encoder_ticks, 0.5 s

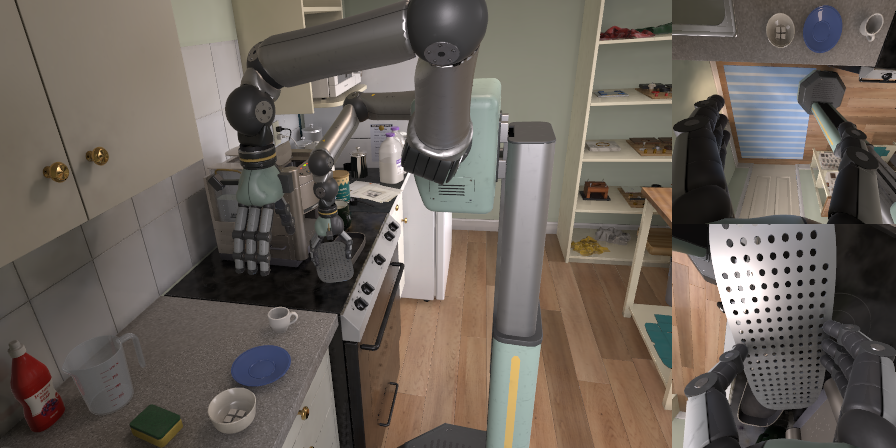R joints 90 23 -115 108 -67 -8 148, 446 -111 96, 1 -1 -100, 90 43 1, 87, tips 0 -53 146, 23 52 147, 0 52 147, -23 52 147. L joints 20 134 -14 123 -73 40 -154, 319 466 440, 0 0 -100, 0 -100 0, 126, tips 0 76 145, 23 -74 147, 0 -74 147, -23 -74 147. Torso joints 931. Base. Camera -53 1098 790, 33 -85 -41, -94 -33 -9
3078,2311,735,3272,1290,1959,3727,87,0,-53,146,23,52,147,0,52,147,-23,52,147,2275,3569,1891,3452,1213,2504,298,126,0,76,145,23,-74,147,0,-74,147,-23,-74,147,931,0,0,2048

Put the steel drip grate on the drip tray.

3058,2413,745,3304,1277,1933,3900,72,0,-24,144,23,37,147,0,37,147,-23,38,148,2275,3569,1890,3452,1213,2504,297,126,0,76,145,23,-74,147,0,-74,147,-23,-74,147,931,0,0,2048
